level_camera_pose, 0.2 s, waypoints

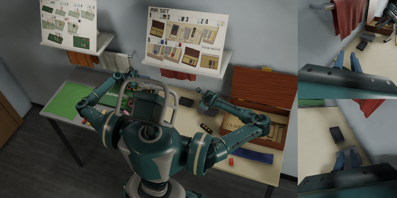R 118 1383 1163, -20 71 67, 60 -45 66, 18. L -204 1340 1336, 90 40 16, 6 24 -97, 20. Base. Camera 1512, -11 75 65, 99 15 0
R530846541480571567560455566018 L449835584590540516506524403020 B500500500

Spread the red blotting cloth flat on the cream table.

R529843543471565570565459564018 L449835584590541515506523403020
